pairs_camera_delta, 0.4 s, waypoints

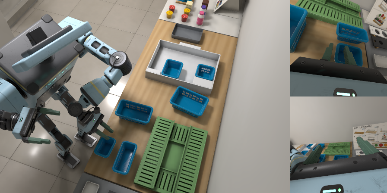R -345 112 963, 99 13 2, -10 81 -58, 110. L -180 188 1289, 73 63 28, -37 70 -61, 34. Base. Camera 1258, 2 -57 -82

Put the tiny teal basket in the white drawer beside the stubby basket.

L: position x=-2 y=+13 z=+15 rotation rx=+0.0 ry=-0.4 rz=+0.3 grip=-10 | base forward=+0 left=+0 turn_left=+0.0
